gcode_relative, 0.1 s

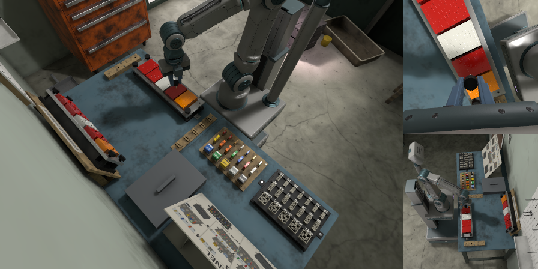R 318 -127 132, 0 -1 -100, -95 33 0, 24. Base. Camera 713 376 873, -36 -30 -88, -71 70 5

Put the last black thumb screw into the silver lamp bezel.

G91 G1 X-9.0 Y22.6 Z-2.3 A0.0 B-0.1 C4.2 S10.1
